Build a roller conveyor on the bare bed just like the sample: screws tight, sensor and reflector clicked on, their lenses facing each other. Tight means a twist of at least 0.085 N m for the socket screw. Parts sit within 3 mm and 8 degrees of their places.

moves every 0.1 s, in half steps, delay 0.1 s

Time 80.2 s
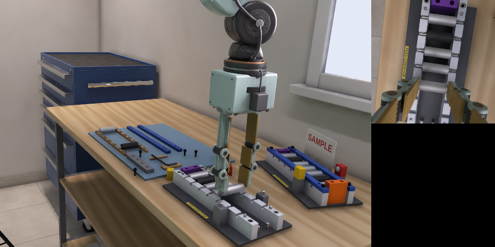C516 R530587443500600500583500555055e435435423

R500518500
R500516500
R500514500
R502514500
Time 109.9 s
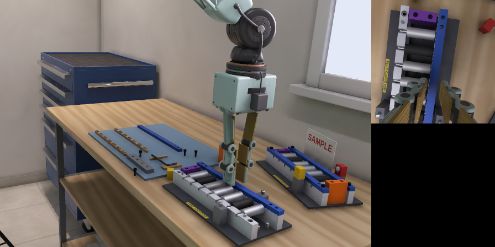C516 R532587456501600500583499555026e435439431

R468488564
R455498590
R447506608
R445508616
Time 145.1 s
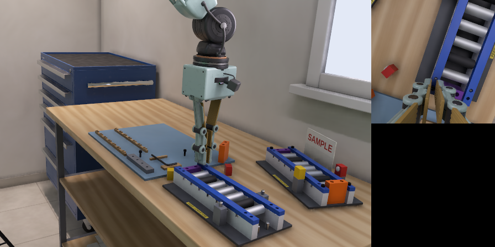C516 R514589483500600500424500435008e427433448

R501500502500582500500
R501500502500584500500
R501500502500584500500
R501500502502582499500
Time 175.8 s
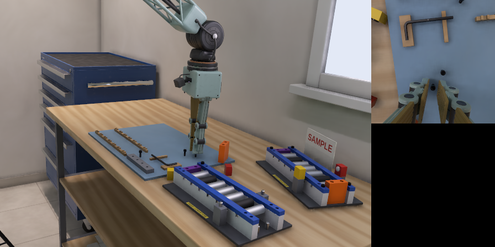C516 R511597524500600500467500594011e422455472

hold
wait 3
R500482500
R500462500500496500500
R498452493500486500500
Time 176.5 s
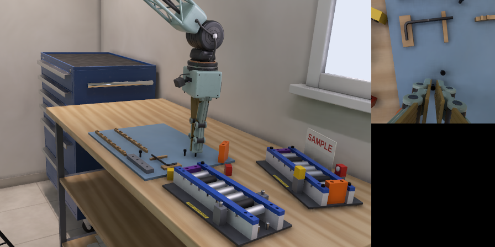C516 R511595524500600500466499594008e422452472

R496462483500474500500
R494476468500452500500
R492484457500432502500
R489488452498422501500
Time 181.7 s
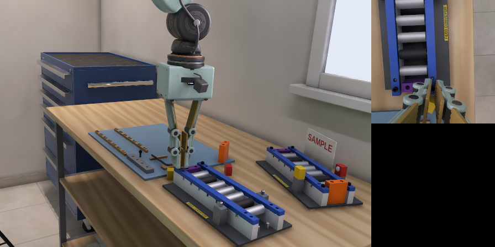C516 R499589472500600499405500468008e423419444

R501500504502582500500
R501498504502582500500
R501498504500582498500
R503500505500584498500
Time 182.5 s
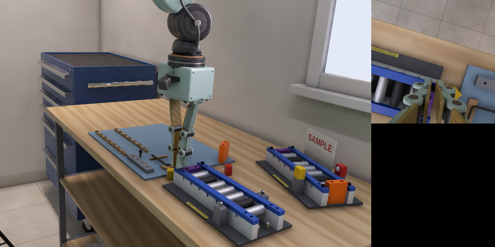C516 R498589473500600500444500583008e423419444

R505498503500582498500
R505500503500584500500
R505500503500584498500
R506500501502582499500
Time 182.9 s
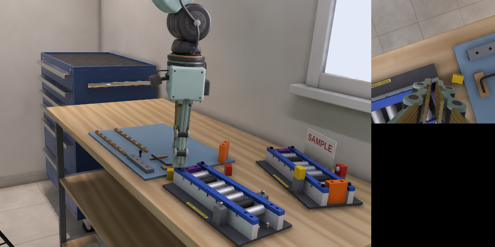C516 R498589473499600499495501600008e423419444

R506500501500582498500
R506500501500584498500
R506500501500584498500
R504498499500582498500
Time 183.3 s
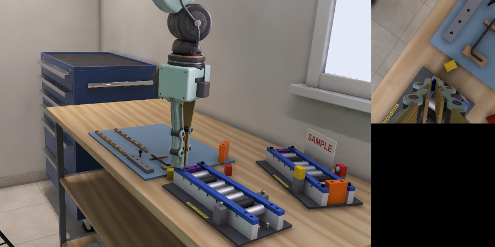C516 R498589473499600500560501580008e423419444

R504498499500582498500
R504500499500584498500
R504500499500584498500
R504500499498582500500
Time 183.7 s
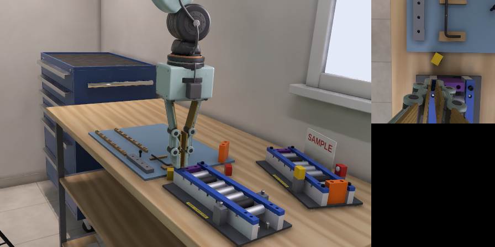C516 R499589473500600501595500530008e423419444

R504500499498582500500
R502500499500582498500
R503498497500584498500
R503498497500584500500
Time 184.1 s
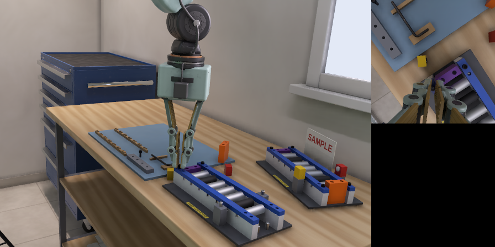C516 R499589473501600501598500478008e423419444

R502500499498582501500
R500500498500582498500
R500500498500574498500
R500498498500552500500
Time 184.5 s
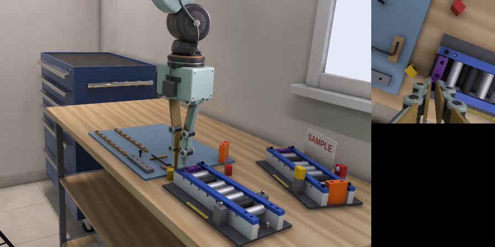C516 R499589473501600501567500426008e423419444

R500500498497528503510
R500498498498510500507
hold
hold
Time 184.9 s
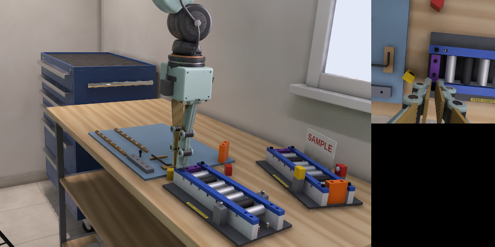C516 R499589473500600500552500415018e423419444

hold
hold
hold
hold
R500502500500466500500
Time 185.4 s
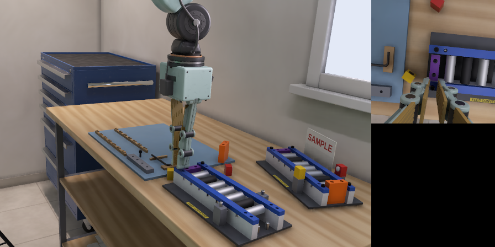C516 R499589473501600500552499415015e423419444

R500504502500430500500
R500504502500416500500
R500502500500416502500
R498500500500416502500
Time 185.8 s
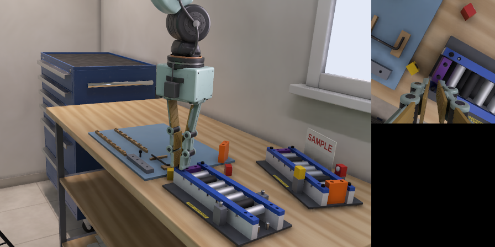C516 R499589473500600500589500455015e423419444

R500500500500416500500
R500500500500416500500
R500500500500416500500
R500502500502416500500
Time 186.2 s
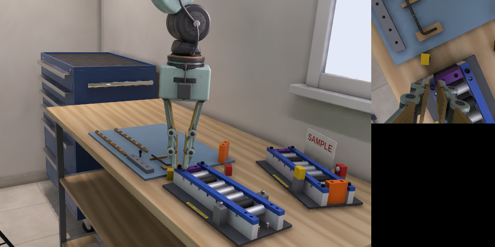C516 R499589473500600500599500516015e423419444

R500500500502416500500
R500500500500416500500
R500500500500416500500
R500500500500416500500
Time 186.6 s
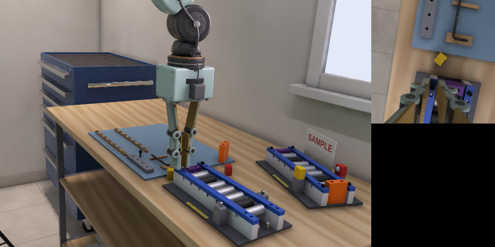C516 R499589473500600500576500565015e423419444

R500500498500416500500
R500500500500416500500
R500500500500416500500
R500500500500416500500
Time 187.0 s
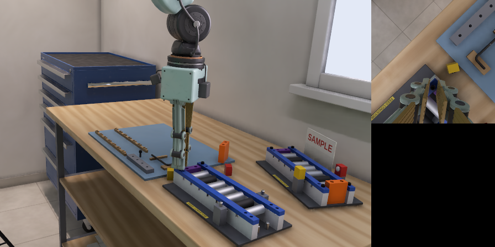C516 R499589473500600500523500597015e423419444

R500500500500416500500
R500500500500416500500
R500500500500416500500
R500500500500416500500
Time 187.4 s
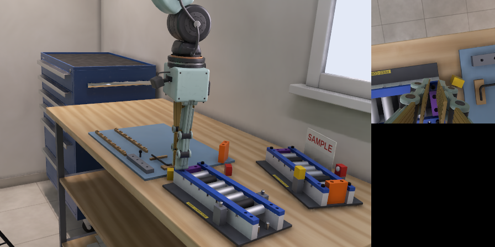C516 R499589473500600500455500589015e423419444

R500500500500416500500
R500500500500416500500
R500500500500416500500
R500500500500416500500
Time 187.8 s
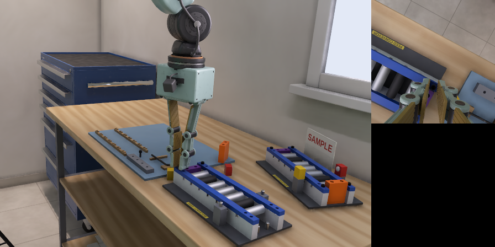C516 R499589473500600500415500553015e423419444

R500500500500416500500
R500500500500416500500
R500500500500416500500
R500500500500416500500
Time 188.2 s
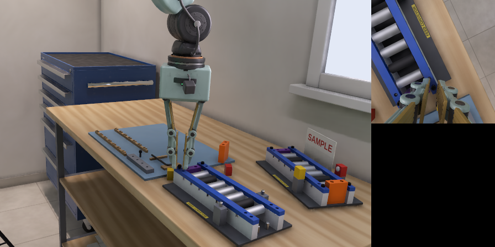C516 R499589473500600500401500485015e423419444

R500500500500416500500
R500500500500416500500
R500500500500416500500
R500500500500418500500
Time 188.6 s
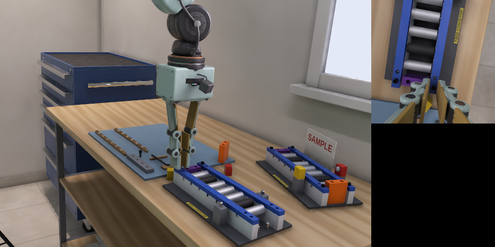C516 R499589473500600500428500430015e423419444

R500500500500418500500
R500500500500416500500
R500500500502416500500
R500500500502416500500
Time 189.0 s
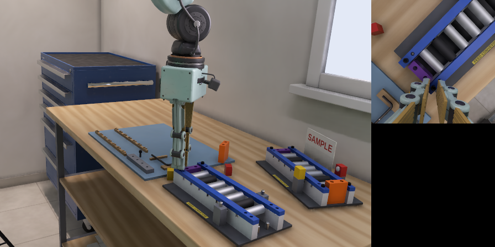C516 R499589473500600500482500402015e423419444

R500500500500426500485
R500500500500458500500
R500500500500486500500
hold
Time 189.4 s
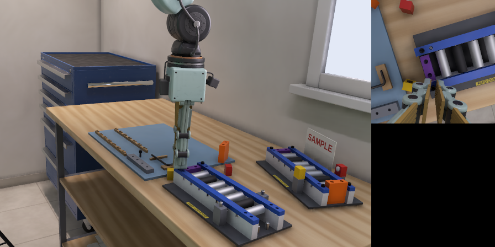C516 R499589473500600500517500402009e423419444

R500500500500512500500
R500500500500542500500
R500500500500570500500
R500500502500582500500
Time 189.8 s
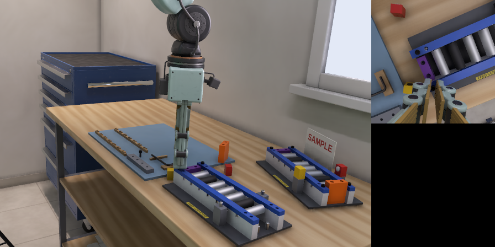C516 R499589473500600500490500401008e423419444

R500500502500584500500
R501500502500584500500
R501500502500582500500
R501500502500582500500
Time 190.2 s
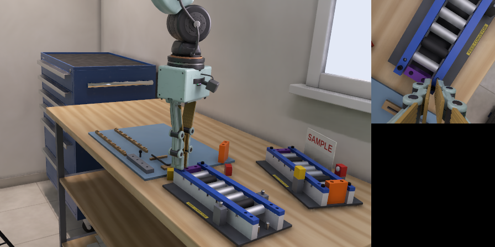C516 R499589473500600500439500420008e423419444

R501500502500584500500
R501500502500584500500
R501500502500582498500
R501500502500582498500
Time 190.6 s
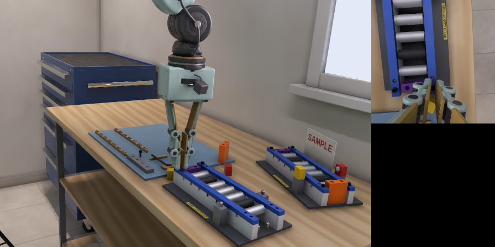C516 R499589473499600499405499470008e423420444

R501500502500584498500
R501500502502584500500
R501500502502582500500
R501500502502582500500
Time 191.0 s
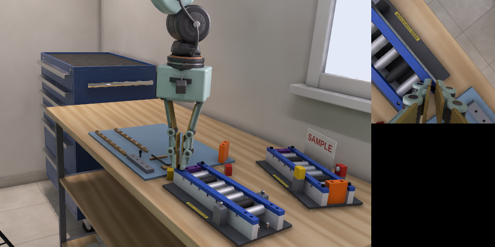C516 R499589473500600500407500538008e423419444

R501500502500584500500
R501500502500584500500
R501500502500582500500
R501500502500582498500
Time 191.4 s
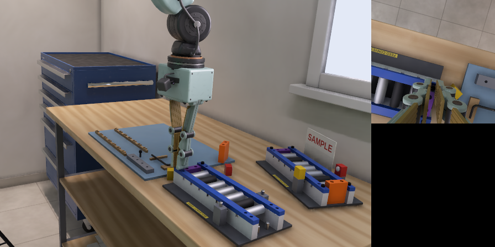C516 R499589473499600500447500584008e423420444

R501500502500582498500
R501500502500582498500
R504500501502584500500
R502500500502584500500
